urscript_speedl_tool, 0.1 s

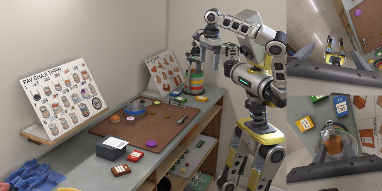R 371 752 2290, -9 100 -3, -77 -5 64, 48. L 294 421 1386, 0 100 0, -30 0 96, 110. Base. Camera 928, 0 38 92, 100 0 0

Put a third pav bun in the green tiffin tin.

speedl(in_tool([-0.007, -0.006, 0.086, 0.00, 0.00, 0.00]), a=5) # right
rq_move(145) # right
speedl(in_tool([0.000, 0.000, 0.000, 0.00, 0.00, 0.00]), a=5) # left
rq_move(0) # left
set_base([0.000, 0.000, 0.00])
